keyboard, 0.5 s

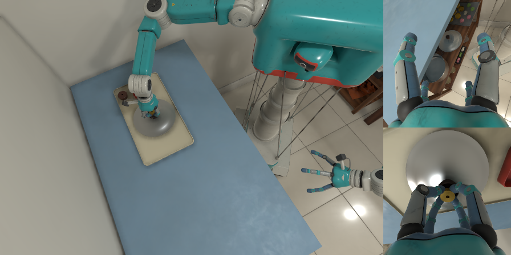R -229 902 494, -1 100 0, 57 0 82, 17, tips 0 -14 121, 16 0 122, 0 16 122, -15 0 122. L 405 898 216, -72 61 33, 17 -31 94, 126, tips 0 73 123, 73 0 123, 0 -73 123, -73 0 123. Base. Camera 965, -5 91 42, 100 6 0

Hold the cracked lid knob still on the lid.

R> r9 e11 z8 thumb 0 -39 30 index 48 0 48 middle 0 49 51 ring -48 0 49
